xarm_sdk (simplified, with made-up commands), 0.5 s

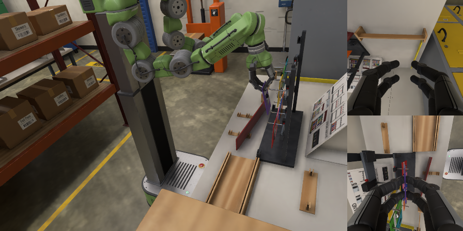R 600 -86 339, 20 0 -98, -98 0 -20, 0, tips 18 -6 145, 18 6 146, -18 6 146, -18 -6 146. L 483 531 229, 64 0 -77, 0 100 0, 24, tips 19 20 147, 18 -20 147, -18 -20 147, -18 20 147. Base. Camera 761 -995 863, -47 68 -56, 87 46 -17
right.set_servo_cartesian([600.4, -85.9, 339.4, -168.2, 0.0, -89.8])
right.set_gripper_position(0)
right.move_thumb(18.5, -5.8, 145.4)
right.move_index(18.4, 6.3, 146.0)
right.move_middle(-18.4, 6.5, 145.6)
right.move_ring(-18.4, -5.7, 145.7)
left.set_servo_cartesian([482.8, 531.1, 229.1, 179.9, 40.0, -179.8])
left.set_gripper_position(164)
left.move_thumb(18.5, 20.2, 146.9)
left.move_index(18.4, -20.1, 146.6)
left.move_middle(-18.4, -20.3, 146.6)
left.move_ring(-18.4, 20.2, 146.5)
base.move(0.0, 0.0, 0.0)

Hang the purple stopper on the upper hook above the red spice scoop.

right.set_servo_cartesian([621.7, -86.5, 336.5, -168.7, -0.3, -89.8])
right.move_thumb(18.5, 22.0, 127.2)
right.move_index(18.4, -33.1, 116.3)
right.move_middle(-18.4, -31.5, 117.6)
right.move_ring(-18.4, 33.0, 116.0)
left.set_servo_cartesian([483.2, 531.2, 228.7, 179.8, 40.0, -179.9])
left.set_gripper_position(165)
left.move_index(18.4, -19.6, 146.7)
left.move_middle(-18.4, -20.0, 146.6)
left.move_ring(-18.4, 20.5, 146.4)
base.move(-0.1, -0.1, 0.0)
